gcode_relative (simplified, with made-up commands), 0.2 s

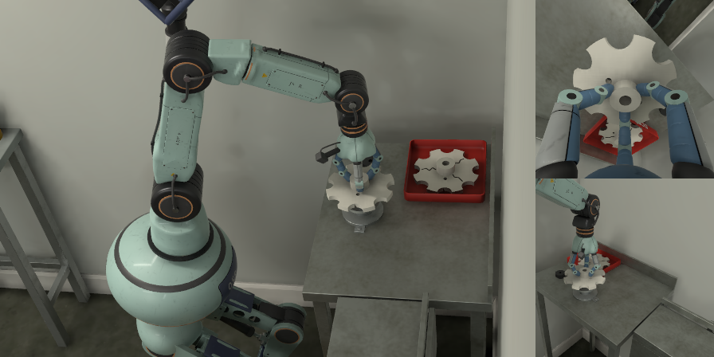R 385 77 108, -1 -1 -100, -17 99 0, 35, tips 0 -25 145, 22 13 146, -22 13 145. Camera 685 -1325 1425, -26 70 -66, 96 21 -16

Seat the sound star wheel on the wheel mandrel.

G91 G1 X0.0 Y0.0 Z-13.3 A0.0 B0.0 C0.0 S20.3
